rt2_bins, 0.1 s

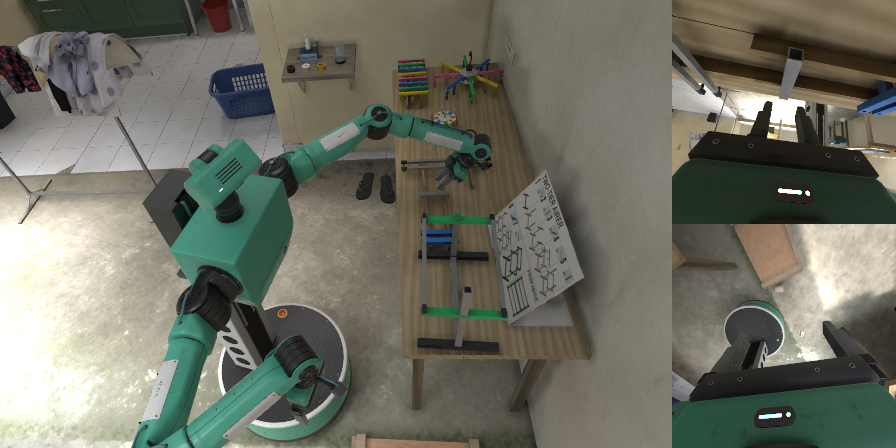R 404 -359 256, 0 0 -100, 0 -100 0, 110. L 548 577 107, -61 -17 -77, 27 -96 0, 34. Base. Camera 706 -694 1340, -29 60 -75, 94 31 -11

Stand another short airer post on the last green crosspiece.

0 128 128 128 128 128 128 0 128 128 127 128 128 128 175 128 128 128
